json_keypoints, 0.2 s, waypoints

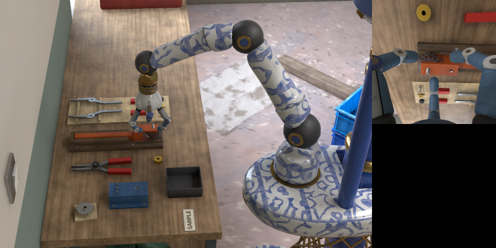R 519 -182 95, -1 1 -100, 88 -48 -1, 56, tips 0 -36 137, 31 18 137, -31 18 137. Base. Camera 545 1408 1375, -7 -78 -62, -100 8 1
{"arm": {"points": [519.8, -183.1, 215.2, 485.8, -163.5, 95.6, 552.2, -199.8, 94.7], "thumb": [0.0, -35.8, 136.9], "index": [30.8, 18.4, 137.3], "middle": [-30.9, 18.1, 137.2]}, "base": [0.0, 0.0, 0.000]}

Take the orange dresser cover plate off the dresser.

{"arm": {"points": [529.7, -216.3, 213.2, 517.3, -180.2, 93.4, 540.8, -251.5, 93.0], "thumb": [0.0, -35.6, 137.5], "index": [30.7, 18.4, 137.4], "middle": [-30.9, 17.6, 137.4]}, "base": [0.4, 0.5, 0.000]}
